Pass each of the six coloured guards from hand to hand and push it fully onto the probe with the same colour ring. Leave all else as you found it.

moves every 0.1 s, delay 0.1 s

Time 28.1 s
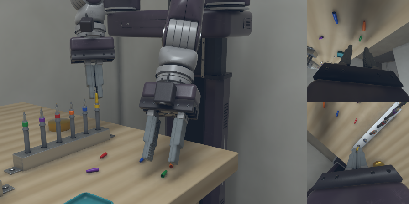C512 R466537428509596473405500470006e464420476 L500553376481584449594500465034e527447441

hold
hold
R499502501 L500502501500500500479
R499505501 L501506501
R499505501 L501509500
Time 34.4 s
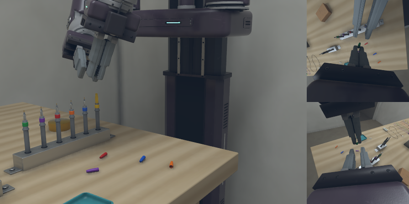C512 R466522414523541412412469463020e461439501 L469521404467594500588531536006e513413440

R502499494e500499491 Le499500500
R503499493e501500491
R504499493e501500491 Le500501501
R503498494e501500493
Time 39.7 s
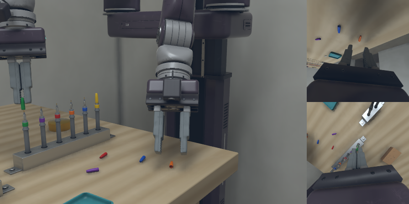C512 R439532394508597477405500469006e450446469 L505553386494585447599500489034e521440440

R500507501500500501500
R500507501
R500508501
R500508501
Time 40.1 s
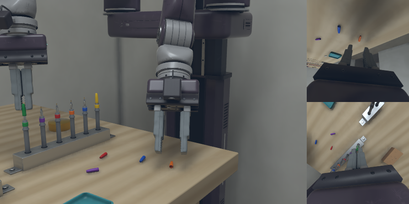C512 R439536394507597477405500469006e450449468 L505553386494585447599500489034e521440440

R500508501
R500509501
R500507501
R500507501
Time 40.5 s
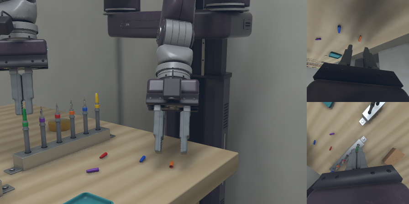C512 R439537394507597476405500469006e450451468 L505553386494585447599500489034e521440440

hold
hold
R500502502
R500499502
R500498502
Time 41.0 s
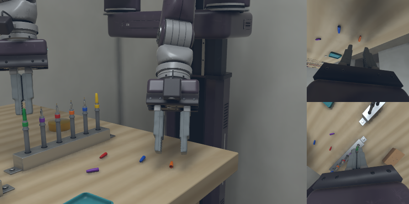C512 R439537394507597476405500469006e450451468 L505553386494585447599500489034e521440440

hold
hold
hold
hold
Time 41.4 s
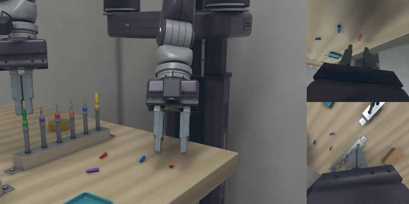C512 R439537394507597477405500469006e450450468 L505553385494585447599500489034e521440440

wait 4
R500497502
hold
R500497503
hold
hold
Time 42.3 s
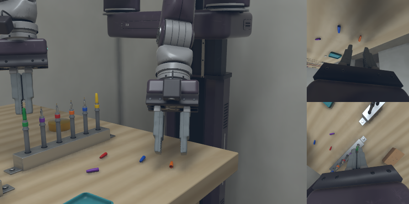C512 R439537394507597477405500469006e450450468 L505553385494585447599500489034e521440440

R500501503 L500502501500500500479
R500504503 L501505501
R500505503 L501509501
R500504503501500499511 L500511501499499500500
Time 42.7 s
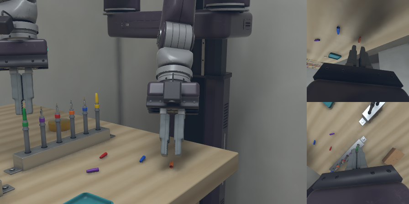C512 R439537394507597476405499469006e450450468 L505555386494585447599500489013e521441439

R500502503 L500510501
R500499501 L500507501
R500495501 L500504501
R501494502 L500502502
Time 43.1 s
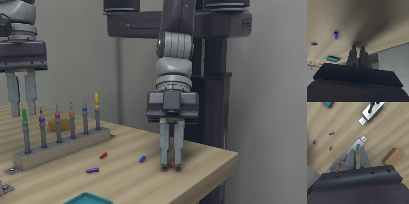C512 R439538394508597477405501469017e450451468 L505559385494584447599500490013e520445439

R500488502
R500483501
R500480501
R500482501
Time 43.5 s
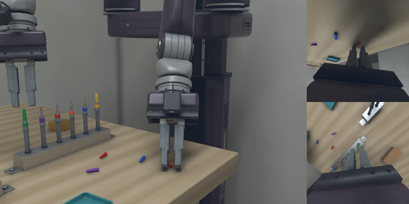C512 R439533395508597477405500469017e450447468 L505559385494584446599500490013e520446439

R500489501
hold
hold
R500499502
hold
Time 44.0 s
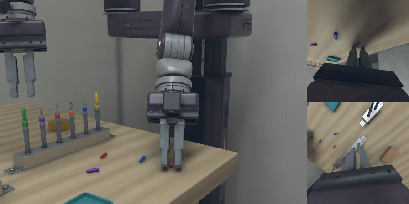C512 R439529395508597477405500469017e450444469 L505559385494584446599500490013e520446439

L500501502501500500497
hold
R500499501 L501501501500500500497
hold
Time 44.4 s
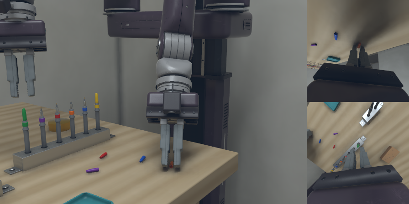C512 R439529395508597477405500469017e450444469 L505559385494584447599500490011e520446439

L500501500500500500497
hold
hold
L500501500500500500508
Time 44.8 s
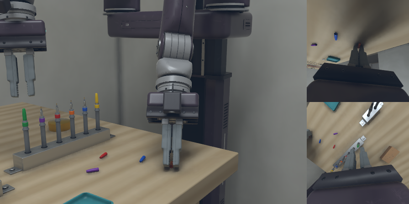C512 R439529395508597477405500469017e450444469 L505559386494584447599500490006e520446439

hold
hold
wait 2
R503498502498499497503 L500498501500500500506
R506496502495497494500 L500495501
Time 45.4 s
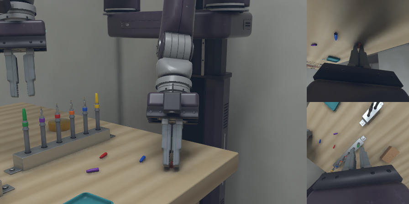C512 R439529395508597477405501469017e450444469 L505559386494584447599500490006e520446439

R510494504491494489500 L499488501500499501500
R514491506487493485500 L498482502502498503500
R515489507484493483500 L494475504504496506500
R516488507482493484500 L490471505506494509500
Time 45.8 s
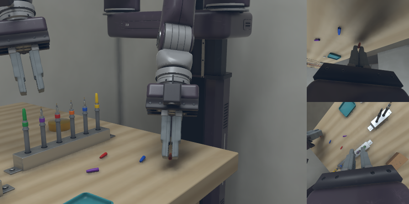C512 R444527396526590465409511460020e447439472 L504554386493585448600504492006e521442439

R516488507480494485500 L485469507509492512500
R516489507479496487500 L482468509512491513500
R517489507478498489500e497504516 L479469512515490512500
R517489509477500491500e501508519 L476471513516491510500
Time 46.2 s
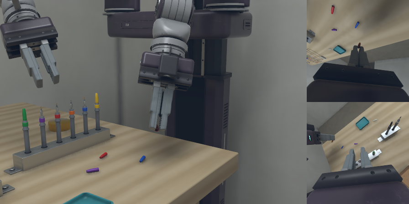C512 R450522398545570445415516450020e444436478 L498541389484590459598520505006e524431443

R518490510477502495500e507506519 L474474515517492509500e493482492
R520491512478505499500 L473475516518493508500
R523495515480507504500 L474476518519493505500
R526496518482508509500 L473475519519493504500
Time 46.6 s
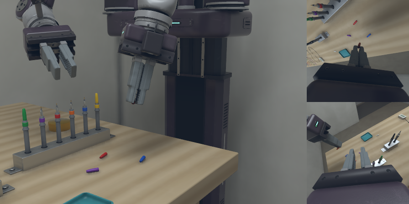C512 R458519403545547424413503451020e447437486 L487530395476595479593528523006e521420442

R527503521487507512500 L476480518517494503500
R527507522492506514500 L478483515515495503500
R522507518497504511500 L484488511511497502500
R515505512499502507500 L490492507507498501500
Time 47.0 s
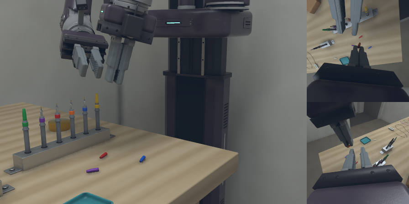C512 R469520411529540413410480460020e458437494 L478522402473596499590525537006e518416442

R508503506500500503500
R503501503500500501500 L498498502
L499499502501500500500
hold
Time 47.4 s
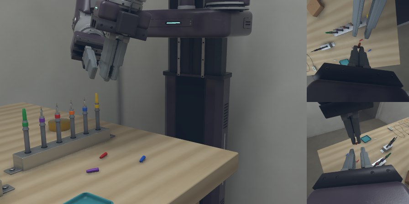C512 R472522413527541413411476461020e462437496 L476521403473596503589524539006e517416442

hold
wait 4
R501500500
hold
hold
